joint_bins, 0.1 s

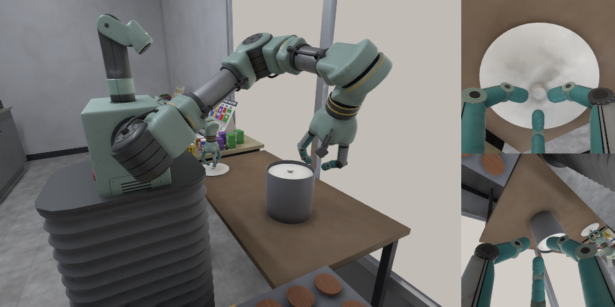R joints 121 -16 99 109 19 140 -57, 428 -309 365, 17 47 -87, -14 88 45, 28, tips 0 -22 146, 19 11 147, -19 11 147. L joints 83 70 -109 81 -110 76 -106, 444 533 30, 0 1 -100, -10 -99 0, 30, tips 0 23 132, 20 -12 132, -20 -12 132. Torso joints 355. Base. Camera 17 -736 589, 37 86 -34, 91 -40 -3

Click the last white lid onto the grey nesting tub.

128 128 128 128 128 128 128 51 128 128 128 128 128 128 128 128 128 128 128 128 128 128 128 128 54 128 128 128 128 128 128 128 128 128 128 128 128 128
